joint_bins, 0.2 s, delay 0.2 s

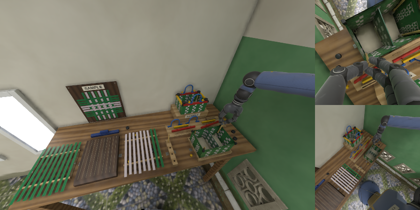R joints 110 63 -123 103 -71 10 54, 696 -499 197, -3 9 -100, 28 96 7, 0, tips 0 -9 175, 15 12 178, -15 2 174. Torso joints 801. Base. Camera 142 -6 826, 76 3 -65, 4 -100 -1

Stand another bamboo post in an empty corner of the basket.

127 128 128 128 129 128 128 0 128 128 128 128 128 128 128 128 128 128 128 128 128
